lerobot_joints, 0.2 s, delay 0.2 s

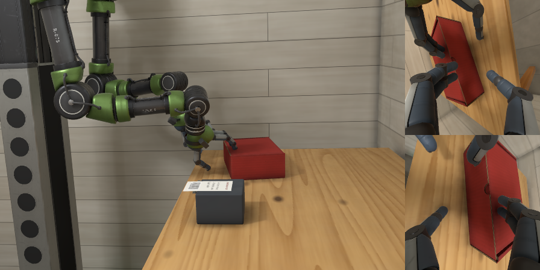R joints -12 0 92 23 -96 -16, 507 -20 840, 46 59 -66, 75 13 65, 92, tips 0 -55 145, 12 54 147, -12 54 147. L joints -24 -14 113 0 -93 -1, 448 54 867, 65 -31 -70, -63 29 -72, 52, tips 0 35 146, 12 -34 147, -12 -35 147. Torso joints 687. Base. Camera 647 -1417 1187, -13 97 -19, 99 13 -4
{"right_j1.pos": -11.7, "right_j2.pos": 0.4, "right_j3.pos": 92.4, "right_j4.pos": 22.7, "right_j5.pos": -95.6, "right_j6.pos": -16.3, "right_grip.pos": 73, "right_thumb_x.pos": 0.0, "right_thumb_y.pos": -55.1, "right_thumb_z.pos": 145.3, "right_index_x.pos": 11.5, "right_index_y.pos": 53.6, "right_index_z.pos": 147.0, "right_middle_x.pos": -11.5, "right_middle_y.pos": 53.6, "right_middle_z.pos": 146.8, "left_j1.pos": -24.2, "left_j2.pos": -13.7, "left_j3.pos": 112.9, "left_j4.pos": 0.2, "left_j5.pos": -93.2, "left_j6.pos": -0.8, "left_grip.pos": 41, "left_thumb_x.pos": 0.0, "left_thumb_y.pos": 34.8, "left_thumb_z.pos": 145.9, "left_index_x.pos": 11.5, "left_index_y.pos": -34.4, "left_index_z.pos": 146.9, "left_middle_x.pos": -11.5, "left_middle_y.pos": -34.7, "left_middle_z.pos": 146.9, "t1.pos": 687.3, "forward.pos": 0.0, "left.pos": 0.0, "turn_left.pos": 0.0}

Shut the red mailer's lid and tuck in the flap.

{"right_j1.pos": -9.9, "right_j2.pos": -1.4, "right_j3.pos": 100.3, "right_j4.pos": 22.7, "right_j5.pos": -101.6, "right_j6.pos": -15.8, "right_grip.pos": 62, "right_thumb_x.pos": 0.0, "right_thumb_y.pos": -45.7, "right_thumb_z.pos": 146.2, "right_index_x.pos": 11.5, "right_index_y.pos": 48.0, "right_index_z.pos": 146.8, "right_middle_x.pos": -11.5, "right_middle_y.pos": 47.9, "right_middle_z.pos": 147.1, "left_j1.pos": -24.2, "left_j2.pos": -13.7, "left_j3.pos": 112.9, "left_j4.pos": 0.2, "left_j5.pos": -93.2, "left_j6.pos": -0.8, "left_grip.pos": 42, "left_thumb_x.pos": 0.0, "left_thumb_y.pos": 35.1, "left_thumb_z.pos": 146.0, "left_index_x.pos": 11.5, "left_index_y.pos": -34.7, "left_index_z.pos": 146.9, "left_middle_x.pos": -11.5, "left_middle_y.pos": -35.2, "left_middle_z.pos": 146.2, "t1.pos": 687.3, "forward.pos": 0.1, "left.pos": 0.1, "turn_left.pos": 0.0}
